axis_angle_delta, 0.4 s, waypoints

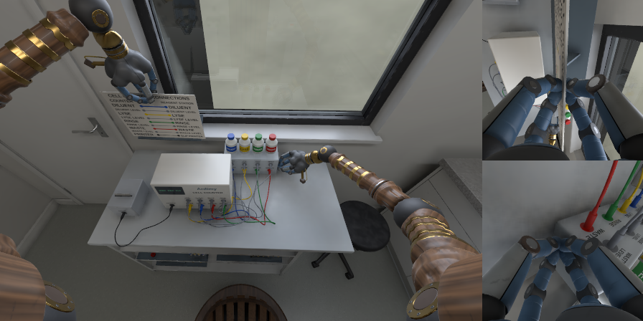R 798 -223 880, 29 65 -70, 53 50 69, 2, tips 0 -15 181, 7 -4 177, -3 7 178, -14 -2 181. L 741 338 1361, 27 -1 -96, 70 69 19, 2, tips 0 12 177, 10 -1 178, 1 -10 178, -10 1 178. Base. Head 0 50. Camera 115 -6 1756, 64 0 -77, 0 -100 0

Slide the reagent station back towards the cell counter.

right position: -0.3 2.3 -0.2; rotation: 0.70 0.30 0.65 0.9; gripper: 0.5; thumb: 0.0 0.5 -0.2; index: 0.9 1.4 0.4; middle: 1.0 0.8 0.4; ring: 0.5 0.3 -0.2
left position: 0.0 0.2 0.1; rotation: -0.44 -0.90 0.04 0.4; gripper: 0.0; thumb: 0.4 -2.3 -1.6; index: -4.1 1.2 -3.7; middle: -0.8 4.3 -4.0; ring: 3.4 -1.9 -2.8
base: 0.0 0.0 0.1
